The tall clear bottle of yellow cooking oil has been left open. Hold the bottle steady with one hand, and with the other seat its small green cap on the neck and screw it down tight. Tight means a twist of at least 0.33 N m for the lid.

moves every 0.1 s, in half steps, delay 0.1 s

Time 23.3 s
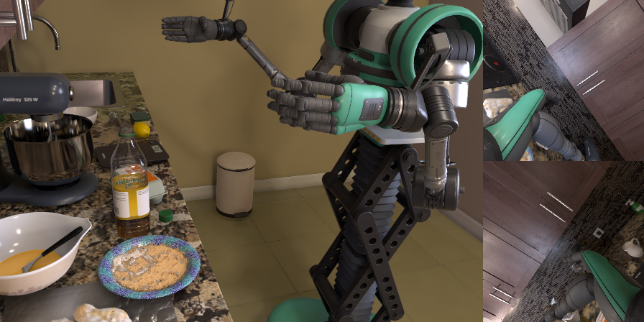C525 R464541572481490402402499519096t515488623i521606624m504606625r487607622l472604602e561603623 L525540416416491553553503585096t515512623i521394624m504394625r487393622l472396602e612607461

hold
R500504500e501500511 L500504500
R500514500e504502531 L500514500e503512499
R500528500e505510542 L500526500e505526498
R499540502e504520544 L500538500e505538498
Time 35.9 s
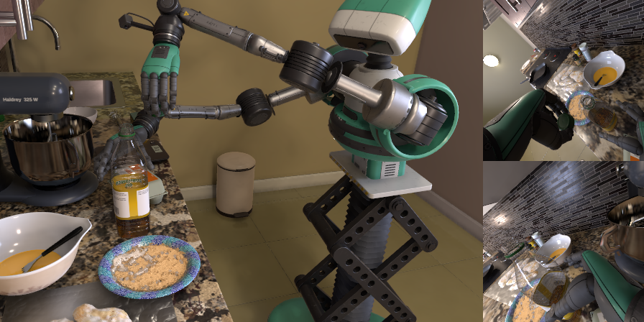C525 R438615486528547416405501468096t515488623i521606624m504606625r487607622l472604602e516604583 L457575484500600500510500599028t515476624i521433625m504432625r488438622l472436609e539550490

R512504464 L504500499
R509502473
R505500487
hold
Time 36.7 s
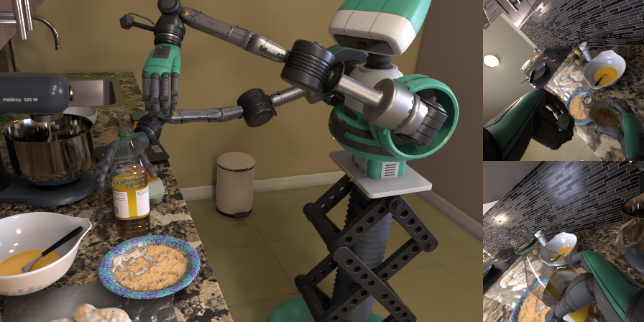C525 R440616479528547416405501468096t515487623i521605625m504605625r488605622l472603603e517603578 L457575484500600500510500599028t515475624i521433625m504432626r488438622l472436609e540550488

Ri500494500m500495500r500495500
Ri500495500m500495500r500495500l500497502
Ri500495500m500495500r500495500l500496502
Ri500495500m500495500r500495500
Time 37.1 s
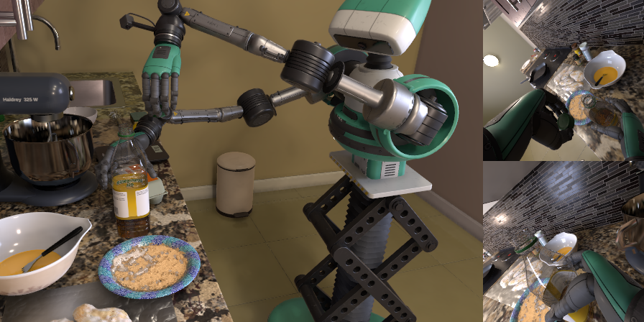C525 R440616479528547416405501468096t515487623i521597625m504598625r488598622l472600605e517603578 L458575484500600500510500599028t515475624i521433625m504432626r488438622l472436609e540550487

Ri500495500m500495500r500495500l500498501
Ri500495500m500495500r500495500l500498501
Ri500495500m500495500r500495500
Ri500495500m500495500r500495500l500497501
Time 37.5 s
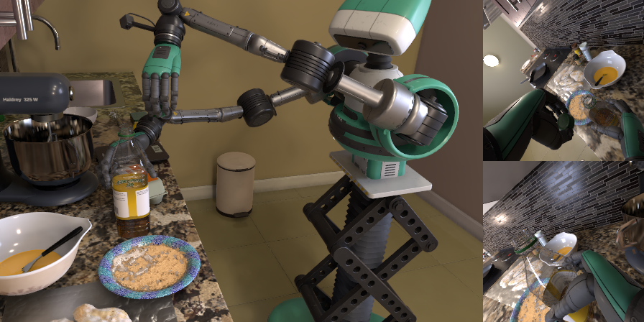C525 R440616479528547416405501468090t515487623i521591625m504592625r488592622l472597606e517603578 L458575484500600500510500599028t515475624i521433625m504432626r488438622l472436609e540550487

Ri500495500m500495500r500495500l501496502
Ri500495500m500495500r500495500
Ri500495500m500495500r500495500l500496502
Ri500500501m500495500r500495500l500491501
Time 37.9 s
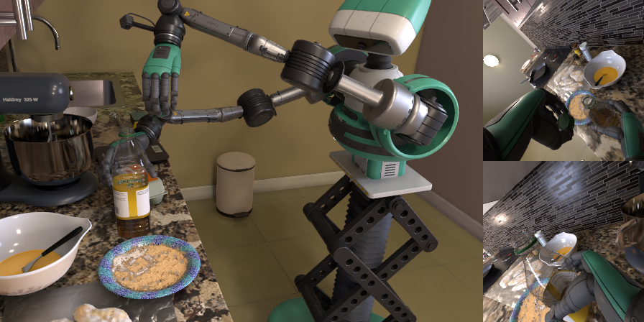C525 R440616479528547416405501468085t515486623i521586625m504586625r488586622l473593608e517603578 L457575484500600500510500599028t515475624i521433625m504432626r488438622l472436609e540550487

Ri500501500m500495500r500495500l500493501
Rt500508503i500497500m500499500r500496500l500495500 Lm501510496
Rt500519504i500490499m500497499r500498500l500496500
Rt500530505i500485499m500495499r500497500
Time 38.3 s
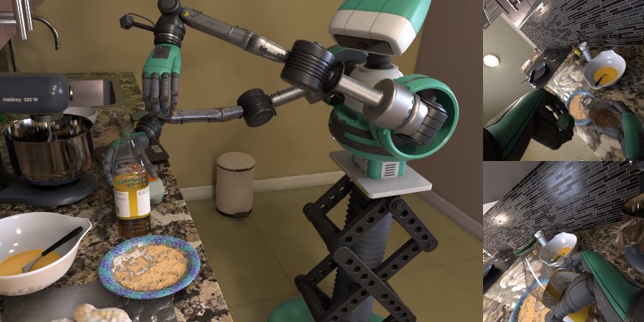C525 R440616479528547416405501468083t515487623i521585625m504584626r488582622l473585609e517603578 L457575484500600500510500599028t515475624i521433625m504432625r488438622l472436609e540550487

Rt500530505i500485499m500492499
Rt499526503i499481498m500488498r500494499l500498500
R506494502i499480497l500497500
R515490505t498522502
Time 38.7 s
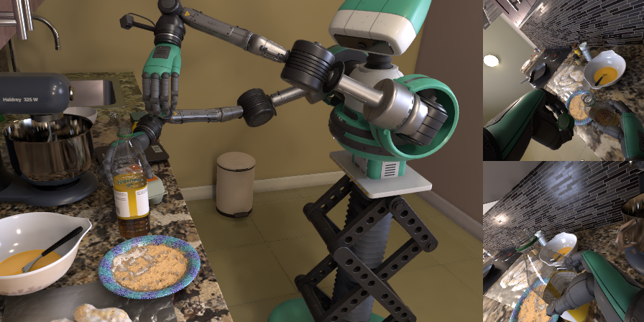C525 R440616479528547416405501469070t515498626i520583626m504583626r487582622l473580609e517603578 L457575484500600500510500599028t515476624i521433625m504432625r488438622l472436609e540550487

R528488512r501494499
R538486517
R548490521e509542549
R552494520
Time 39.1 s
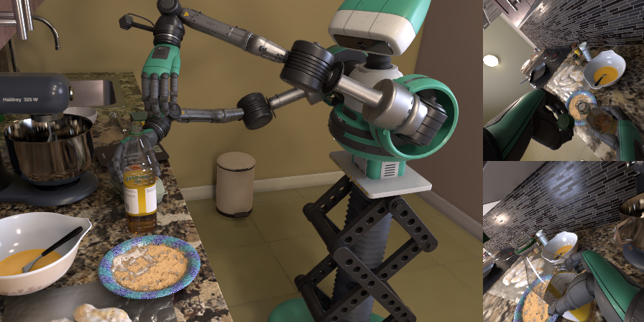C525 R447614482528547416405501469069t514499626i520582625m504582625r488582621l473579609e518610588 L457575484500600500510500599028t515476624i521433625m504432625r488438622l472436609e539550488

R547500518
R541502516
R530506512
R519506506
